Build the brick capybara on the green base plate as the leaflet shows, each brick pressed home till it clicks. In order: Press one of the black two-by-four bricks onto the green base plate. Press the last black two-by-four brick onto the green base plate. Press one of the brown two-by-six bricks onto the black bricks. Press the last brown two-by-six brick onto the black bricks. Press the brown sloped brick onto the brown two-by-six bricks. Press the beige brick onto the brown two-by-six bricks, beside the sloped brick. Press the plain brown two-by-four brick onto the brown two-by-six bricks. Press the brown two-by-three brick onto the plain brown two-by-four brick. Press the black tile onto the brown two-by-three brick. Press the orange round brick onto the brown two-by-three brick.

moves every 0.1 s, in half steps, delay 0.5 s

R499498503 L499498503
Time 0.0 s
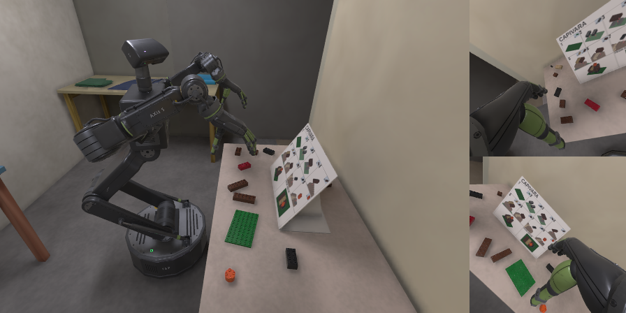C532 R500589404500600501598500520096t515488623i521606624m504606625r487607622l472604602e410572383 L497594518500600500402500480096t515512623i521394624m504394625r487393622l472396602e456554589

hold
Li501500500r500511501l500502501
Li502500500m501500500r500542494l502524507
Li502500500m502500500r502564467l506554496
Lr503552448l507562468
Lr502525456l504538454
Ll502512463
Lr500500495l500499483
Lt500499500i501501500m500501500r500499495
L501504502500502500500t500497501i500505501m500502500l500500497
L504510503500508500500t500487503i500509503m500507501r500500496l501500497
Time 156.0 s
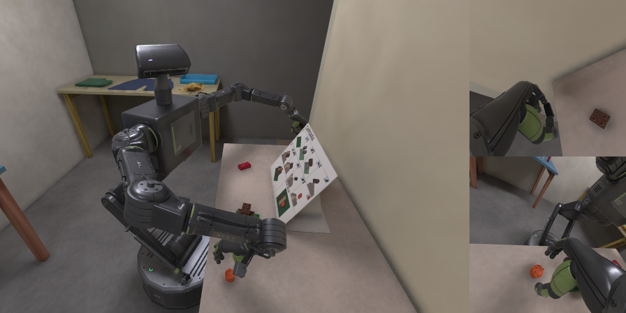C532 R500656350499600499419500559062t515508624i523586625m506586625r490540566l479539560e452590344 L594646557501600500402500479016t517475606i517433608m506456570r490460563l478461557e499593582

L455488424501508502500
L459494404499504503500
L462496396499504503500
L461494394500504500500
L460494393500504500500
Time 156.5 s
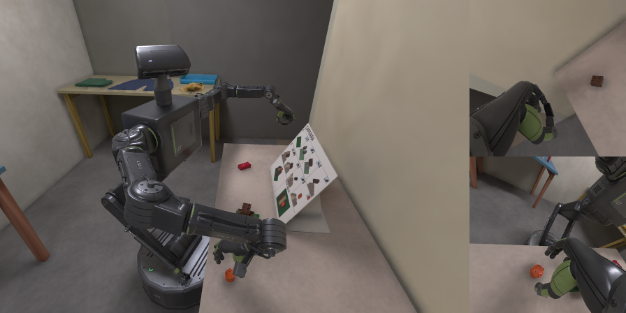C532 R500656350499600499419500559062t515508624i523586625m506586625r490540566l479539560e452590344 L574638568501600500400501502016t517475606i517433608m506456570r490460563l478461557e476597592

L461494394498504501500
L461494394498504501500
L461494394500504500500
L461494394500504500500
L461494394498504501500
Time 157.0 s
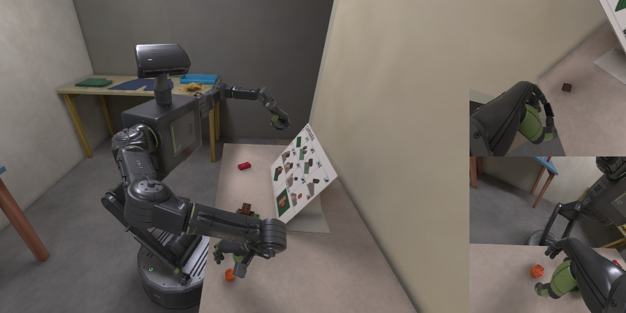C532 R500656350499600499419500559062t515508624i523586625m506586625r490540566l479539560e452590344 L562636542500600500400500507016t517475606i517433608m506456570r490460563l478461557e479595591

L461496394499504503500
L459496395501504502500e586476439
L459494395500504500500e585466429
L460492397500504500500
L459494395500504500500
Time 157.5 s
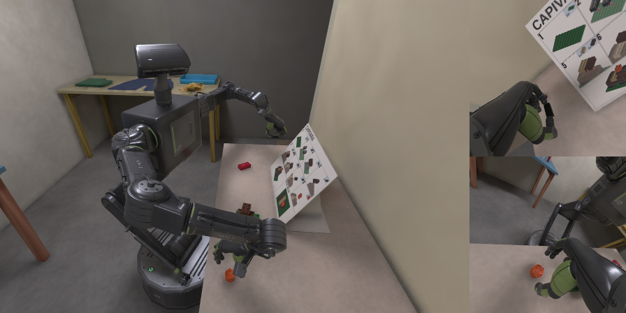C532 R500656350499600499419500559062t515508624i523586625m506586625r490540566l479539560e452590344 L552635513501600500401501510016t517475606i517433608m506456570r490460563l478461557e496592584

L459496395498504501500
L459496395498504501500
L459494395498504501500
L460494397500504500500e543478376
L460494397500504500500e531478375
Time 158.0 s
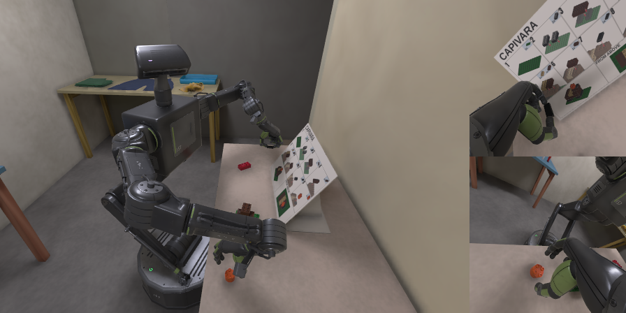C532 R500656350499600499419500559062t515508624i523586625m506586625r490540566l479539560e452590344 L542634485500600500401500514016t517475606i517433608m506456570r490460563l478461557e519584563

L460494397500504500500e521486376
L460496397498504501500e509492379
L460494397498504501500
L459494400500504500500
L459494400500504500500
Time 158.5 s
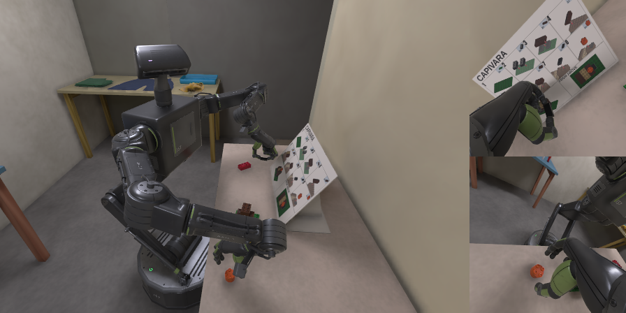C532 R500656350499600499419500559062t515508624i523586625m506586625r490540566l479539560e452590344 L531633456500600500401500517016t517475606i517433608m506456570r490460563l478461557e533579529

L462496401497504499500e473496397
L465510412497504499500
L471524429
L482546455
L491562478500502500500
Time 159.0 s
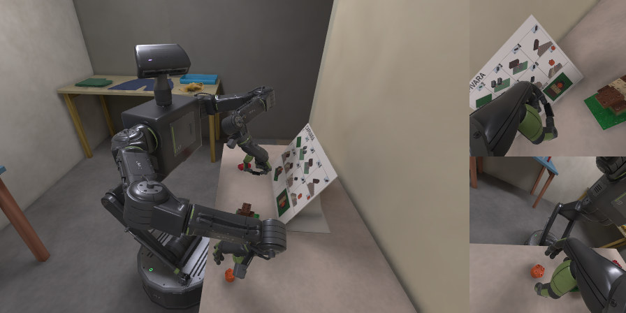C532 R500656350499600499419499559062t515508624i523586625m506586625r490540566l479539560e452590344 L520633428500600501402499520016t517475606i517433608m506456570r490460563l478461557e532578497

L496554493
L500536500
L499518503
hold
hold
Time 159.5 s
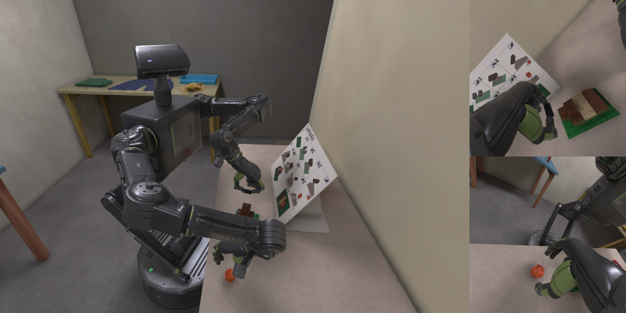C532 R500656350499600499419500559062t515508624i523586625m506586625r490540566l479539560e452590344 L513640408500600500403500522016t517475606i517433608m506456570r490460563l478461557e526583480

hold
hold
hold
L500498504
hold
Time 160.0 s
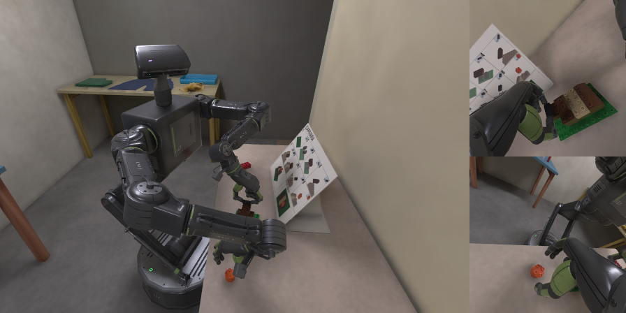C532 R500656350499600499419499559062t515508624i523586625m506586625r490540566l479539560e452590344 L513647407500600500403499523016t517475606i517433608m506456570r490460563l478461557e526586479

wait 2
L502500504499498498500
L504502504499496498500
L504504503500496500500
L501504502
L499506503
L499506503
hold
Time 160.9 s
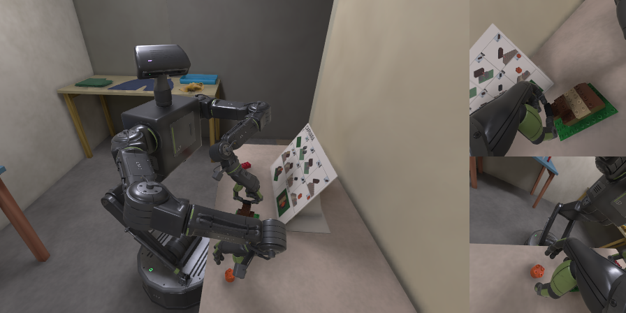C532 R500656350499600499419499559062t515508624i523586625m506586625r490540566l479539560e452590344 L513648408500600500403500522016t517475606i517433608m506456570r490460563l478461557e527587479

hold
hold
L499496503
L498492501
Le500494500
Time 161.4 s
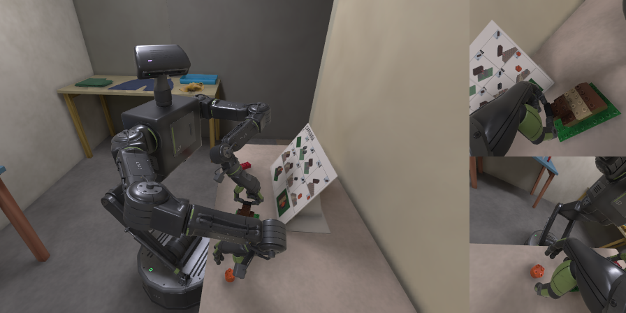C532 R500656350499600499419500559062t515508624i523586625m506586625r490540566l479539560e452590344 L514649408500600500402500521016t517475606i517433607m506456570r490460563l478461557e526587479

L496496502
L496500502
hold
L499502503
hold
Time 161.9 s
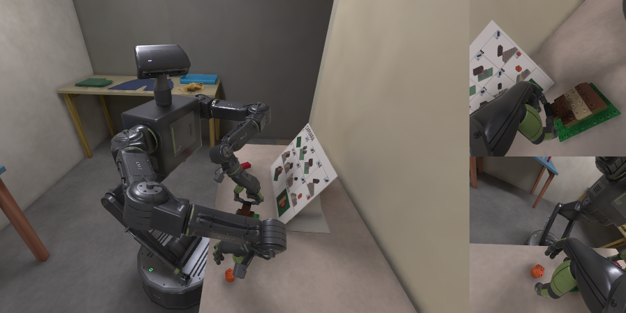C532 R500656350499600499419499559062t515508624i523586625m506586625r490540566l479539560e452590344 L514649408500600500402500521016t517475606i517433608m506456570r490460563l478461557e526587479

hold
hold
Li500501500
Lt501500500i500501500
Lt500502500i500498500
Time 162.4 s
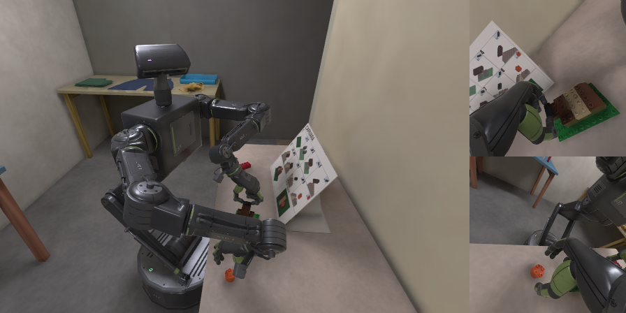C532 R500656350499600499419499559062t515508624i523586625m506586625r490540566l479539560e452590344 L513649408500600500402500521016t517475606i517433608m506456570r490460563l478461557e526587479

Lt499505500i499496500
Lt499507500i499492500m500500501r500500501l500500501
Lt499504500i499494500m500500503r500500502l500500502
hold
Lm500500503r500500502
L499494503l501500501
L499488503r500500501
L495486503
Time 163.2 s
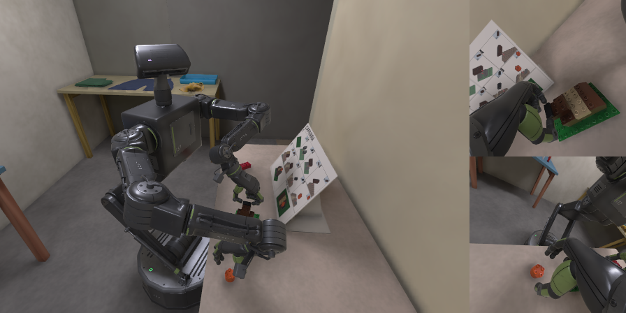C532 R500656350499600499419499559062t515508624i523586625m506586625r490540566l479539560e452590344 L513649408500600500402500521024t516481606i516427608m506456571r490460563l478461557e526587479

L488490504
L480494505
L475496508
L475498508e496514493
L481502507e501526497
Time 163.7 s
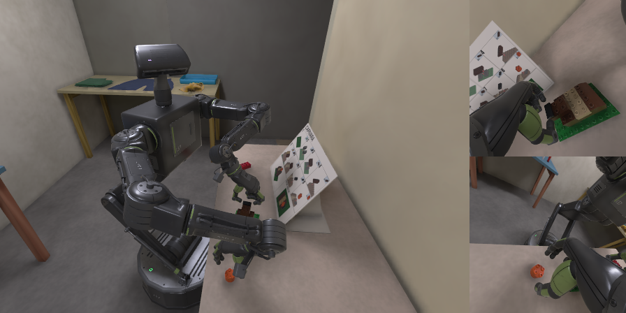C532 R500656350499600499419499559062t515508624i523586625m506586625r490540566l479539560e452590344 L513648408500600500402500521026t516481606i516425608m506456574r490460566l479461559e526587479

L489504505e502522499
L497504504
L499508503
L497508504
L497508504
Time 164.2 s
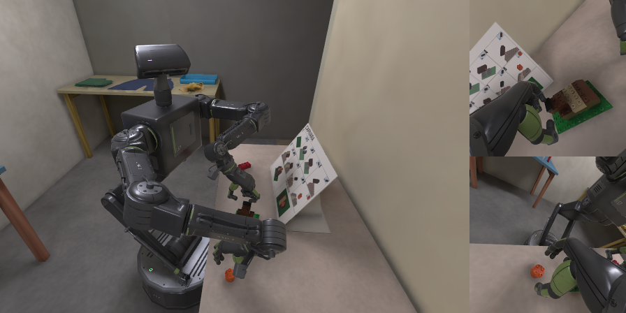C532 R500657350499600499419500559062t515508624i523586625m506586625r490540566l479539560e452590344 L508647409500600500402500521026t516481606i516425608m506456574r490460566l479461559e526589478

hold
hold
hold
L499504503i500500502
L499506503
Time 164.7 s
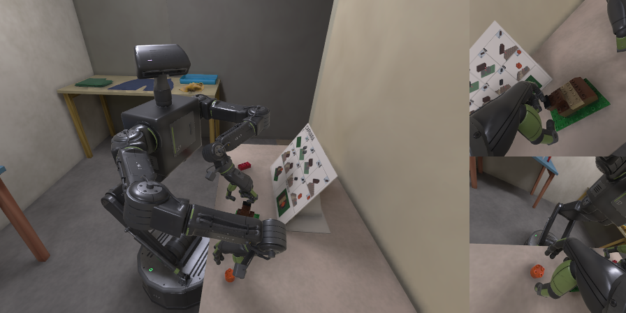C532 R500656350499600499419499559062t515508624i523586625m506586625r490540566l479539560e452590344 L507648409500600500402500521025t516481606i516425607m506456574r490460566l479461559e526590477

Li500499502
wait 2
L497504504
hold
Li499498502
Li499498503
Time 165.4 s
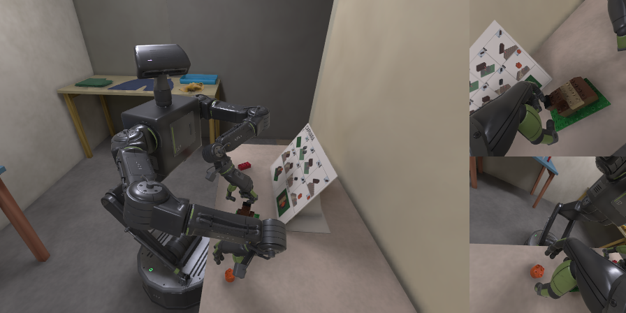C532 R500656350499600499419500559062t515508624i523586625m506586625r490540566l479539560e452590344 L508649409501600500402501521025t516481606i517426607m506456574r490460566l479461559e526591477

hold
hold
L499488503
L499474503
L499462503i500499500
L497460504i500501498
L497472504
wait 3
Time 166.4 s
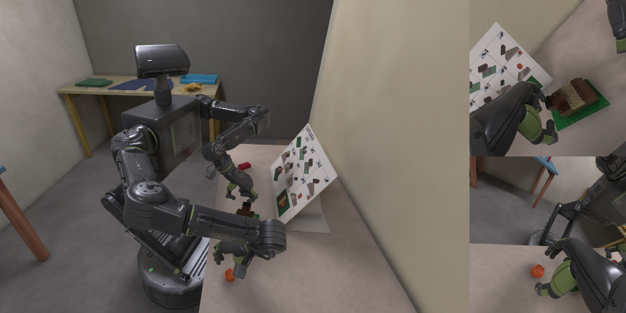C532 R500657350499600499419499559062t515508624i523586625m506586625r490540566l479539560e452590344 L507646409500600500402500521026t516481606i516424610m506456574r490460566l479461559e526589477

R499506503t500506500i500495500m500495500
R499516503
R499526503t500506500i500495500m500495500
R499532503t500504500i500495500m500495500
R499528503t500504500i500495500m500495500
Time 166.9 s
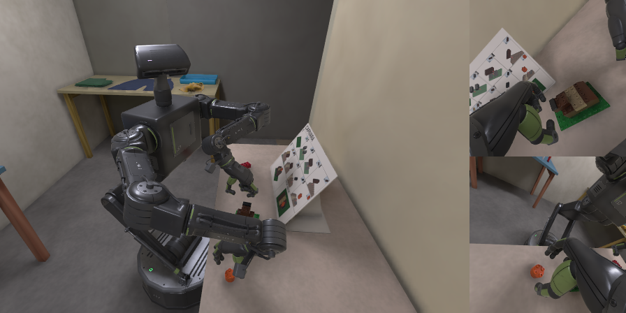C532 R500656350499600499419500559062t515508624i523586625m506586625r490540566l479539560e452590344 L507641409500600500402500521026t516481606i516425608m506456574r490460566l479461559e526587478

R499518503t500504500i500495500m500495500
R499508503t499504500i500495500m500495500
Ri500495500m500496500
R499498503t500503500i500495500m500496500
Rt500503500i500495500m500496500
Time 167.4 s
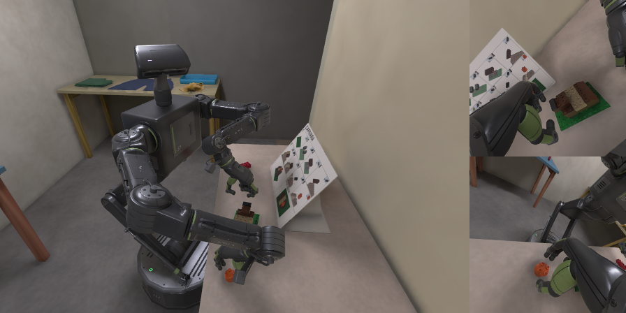C532 R500664350499600499419499559047t516516624i523578625m506578625r490540566l479539560e453593344 L507641409500600500402500521026t516481606i516425608m506456574r490460566l479461559e526587478

Rt500504500i500495500m500496500
Rt500504500i500495500m500496500
Rt500504500i500495500m500496500
Rt500504500i500495500m500496500
Rt500499500i501500500m500496500
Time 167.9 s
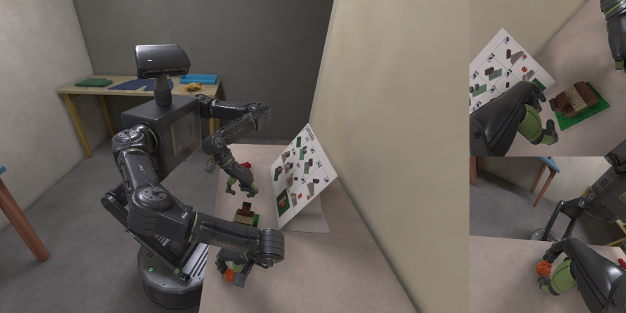C532 R500665350499600499419500559035t515521624i523570625m506571625r490540566l479539560e453594344 L507641409500600500402500521026t516481606i516425608m506456574r490460566l479461559e526587478

Ri500501499m500496500
Rm500495500
Rt501509499i499495499m500499499r500500499
Rt501513498i499493499m500499499r500500497l501500497 L499496503
L499488503
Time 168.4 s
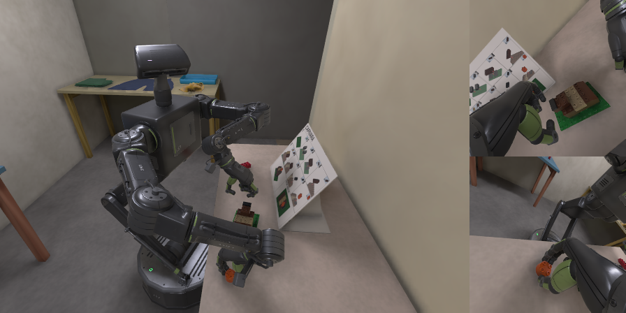C532 R500665350499600499419499559027t515523624i524566626m506566625r490540566l479539560e453594344 L507641409500600500402500521026t516481606i516425608m506456574r490460566l479461559e526587478

Rt501512497i499493498m500496498r500500497 L500476504e498482501
R499492503t501513497i499492498m500494498r500500497l501500497 L504458513e501450515
R499482503t501514497i499491498r500500497 L511446530e503426532
R499462507500498500500r500500497 L520454559e512432559
R501446515500494500500t501515497r500500497l500500498 L529470581e523462582
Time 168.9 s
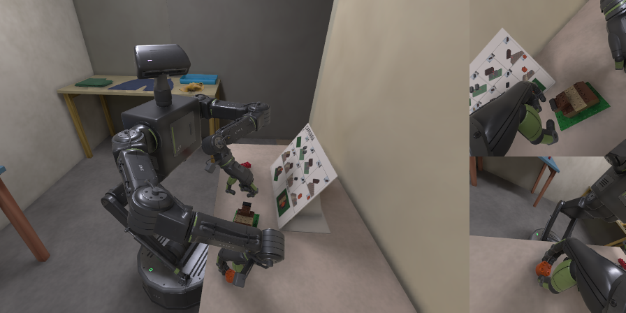C532 R500665350499600499419499559026t515524624i524565625m506565625r490540564l479539557e453594344 L507640409500600500402500521026t516481606i516425608m506456574r490460566l479461559e526586478

R506438535500490500500t502515496l500500498 L532486582e525490581
R512434555500486500500t502516496i499491497m499494497r500501497 L527496567e520502568
R515434575500484500500l500501498 L515500539e511502539
R517438588500484500500t502516496i498490497m499493497l500501499 L504498518500500500500e504502516
R517448592500484500500t502517496r499501499 Le500498504
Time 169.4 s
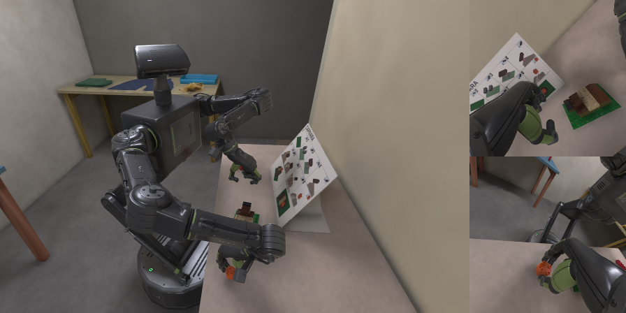C532 R500658351499600499418499557025t515525624i524565626m507564625r491540560l479539554e453591344 L512630421500600500402500521026t516481606i516425608m506456574r490460566l479461559e528572490

R519460596500484500500t502518495i498489497l500501499e540478531
R520478598500484500500r499501499e545486536
R519492596500484500500r500501499e549492540
R518498589500484500500t502519495r500502499l500501500e548496543
R517498583502484499500e543500541
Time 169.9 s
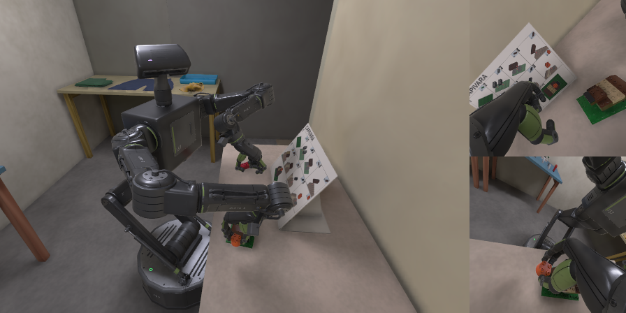C532 R505642371499600499411500545024t515525624i524565625m506564625r490541557l479540552e458583348 L516629430500600500402500521026t516481606i516425608m506456574r490460566l479461559e531572501

R512498564502486499500i498488496m500492497e536500536
R508498543500488500500 L498498501
R504498522500492500500
R500498509
hold
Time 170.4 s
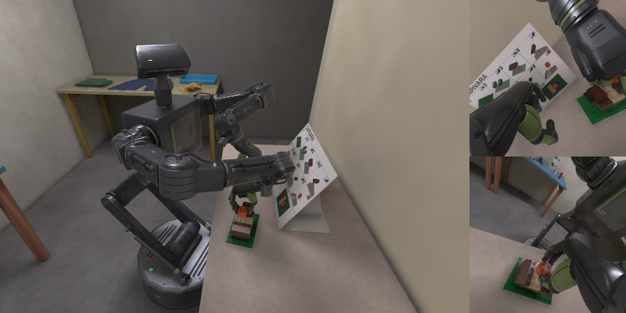C532 R509639393499600498405500532024t515525624i524565625m506564625r490543556l478542551e468580357 L516630430500600500402500521026t516481606i516425608m506456574r490460566l479461559e531572500

hold
hold
hold
hold
R501500502498500501500
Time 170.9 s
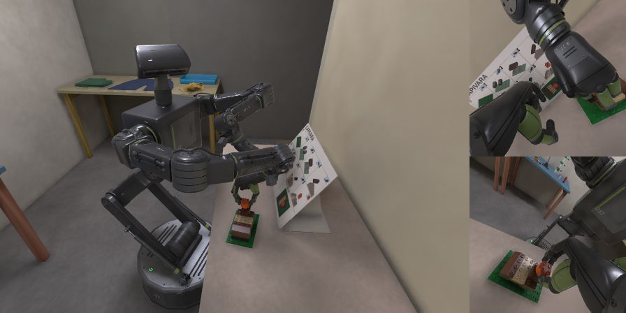C532 R511639402499600499403500525024t514525624i523565625m506564625r490543556l478542551e474580363 L516630430500600500402500521026t516481606i516425608m506456574r490460566l479461559e531572500

R504500503495500503500
R504500504494500501500
R504502503496500500500
R501506502m500493498
R498510501498500501500
R499510503
R499506503
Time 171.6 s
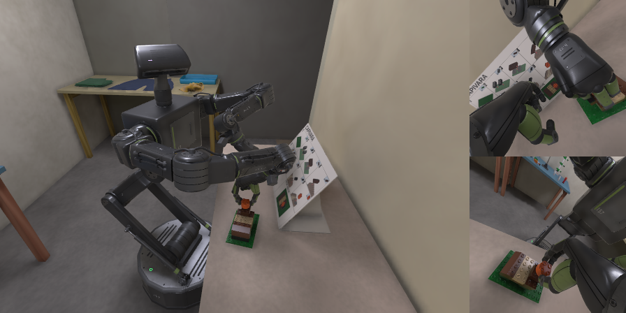C532 R512640402498600496403499525024t514525624i523565625m506564625r490543556l478542551e475580364 L516630430500600500402500521026t516481606i516425608m506456574r490460566l479461559e531572500

R499506503
R497506504
hold
R498500501
hold
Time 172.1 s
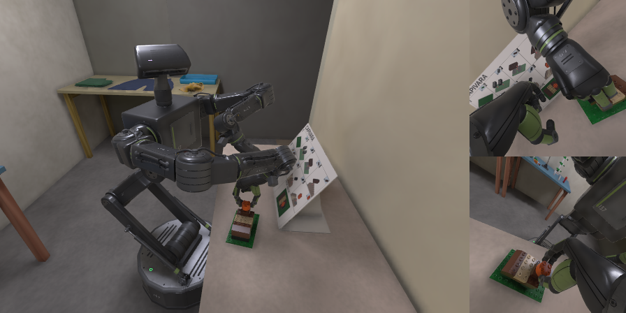C532 R512642402498600495403499525024t514525624i523565625m506564625r490543556l478542551e476581365 L516630430500600500402500521026t516481606i516425608m506456574r490460566l479461559e531572500

hold
hold
hold
hold
R497500499
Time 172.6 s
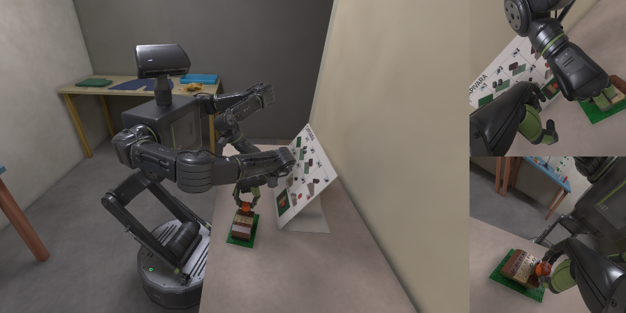C532 R512643402498600495403499525024t514525624i523565625m506564625r490543556l478542551e476582365 L516629430500600500402500521026t516481606i516425608m506456574r490460566l479461559e531572500

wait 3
R498504501t503528490i498483494m500489495
R498508501t504531489i498482494m500487495
R498510501t504533488i498480493m500486495
R498512501
R500512500
R499512498
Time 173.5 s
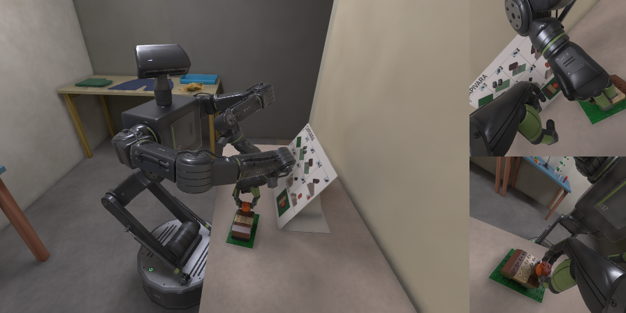C532 R512644402498600495403499525024t514525624i523564625m506564625r490543556l478542551e476583365 L516629430500600500402500521026t516481606i516425608m506456574r490460566l479461559e531572500

R499514498
hold
hold
R499510498t502517495i497490497m499493497
R499504498t500499500i500499500m500499500
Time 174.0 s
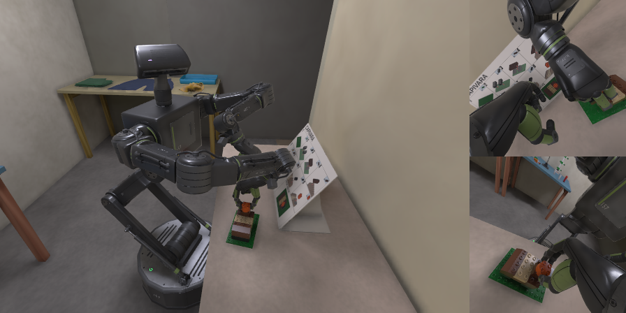C532 R512645402498600495403499525023t515525624i525563625m507563625r490543556l478542551e476583365 L516629430500600500402500521026t516481606i516425608m506456574r490460566l479461559e531572500

R499502498t500498500i500502500m500502500
R500498500t500496500i501504500m500504500
R498498501t500492500i500511500m500512500r500499502l500499501
R498496501t501479499i499524499m500520500r500497503l500500503
R496488502t500472500i499531500m500530501r500499505l500499503
R496474502t500474498i498528499m500531500r500499503l501498506e499480503
R498452501504500498500t500483498i499516499r500500502
R498432501505500497500r500501504l500500503
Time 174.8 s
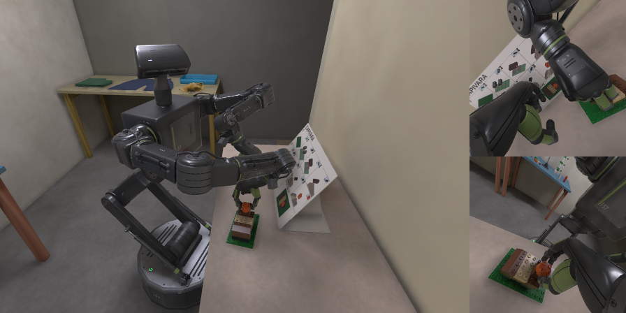C532 R512645402498600495403499525030t515522624i526567625m507566625r490543556l478542551e476583365 L516630430500600500402500521026t516481606i516425608m506456574r490460566l479461559e531572500

R497422499505500497500t500497500i500503500r500500504l500500502
R498420501505500497500e489462501
R498422501
R498426501r500499501
R498446501l501500501e496470511
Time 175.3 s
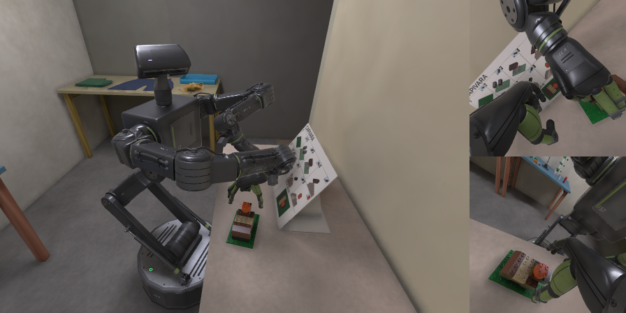C532 R512639402498600496403499525096t515490623i524603625m507603626r490541561l478539557e475580364 L516629430500600500402500521026t516481606i516425608m506456574r490460566l479461559e531572500

R499466503i500502499r500499501e496472511
R499484503r500500501e499484507
Re499496503
R498500501
hold
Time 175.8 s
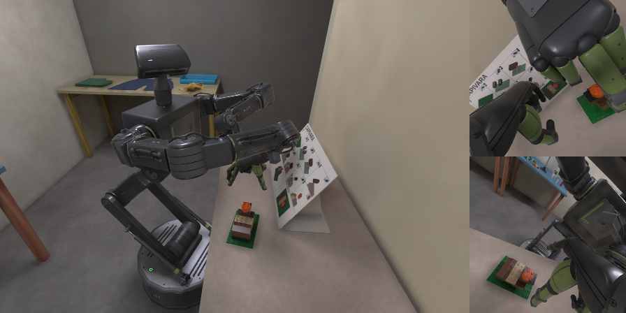C532 R512617402500600500403500525096t515487623i524604625m507606625r490540565l478539559e472569365 L516630430500600500402500521026t516481606i516425608m506456574r490460566l479461559e531572500

hold
hold
hold
hold
hold
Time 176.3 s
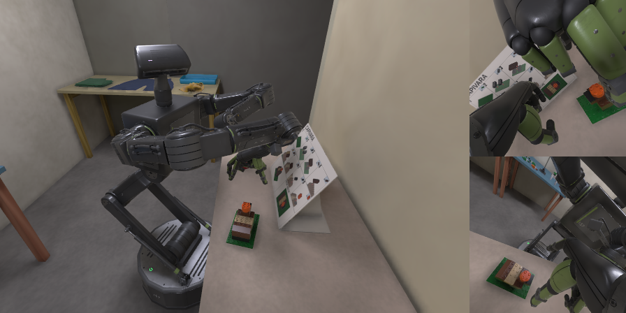C532 R512614402500600500403500525096t515487623i524602626m507606625r490540566l479539560e472567366 L516630430500600500402500521026t516481606i516425608m506456574r490460566l479461559e531572500

hold
hold
hold
hold
hold
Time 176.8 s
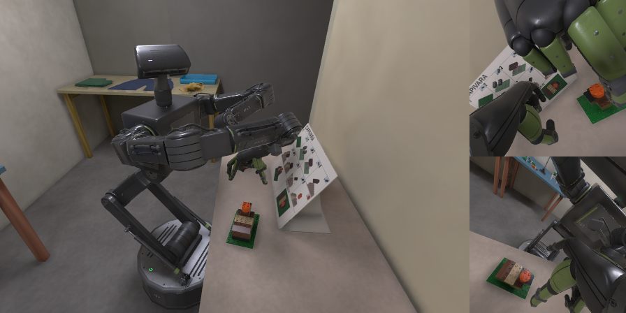C532 R512614402500600499403500525096t515487623i524602626m507606625r490540566l479539560e472567366 L516629430500600500402500521026t516481606i516425608m506456574r490460566l479461559e531572500

hold
hold
hold
hold
hold
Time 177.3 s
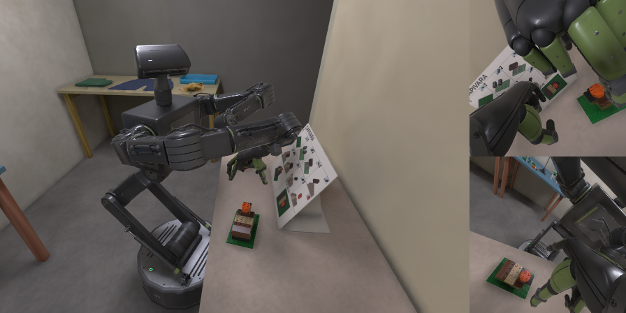C532 R512614402500600499403500525096t515487623i524602626m507606625r490540566l479539560e472567366 L516629430500600500402500521026t516481606i516425608m506456574r490460566l479461559e531572500

done
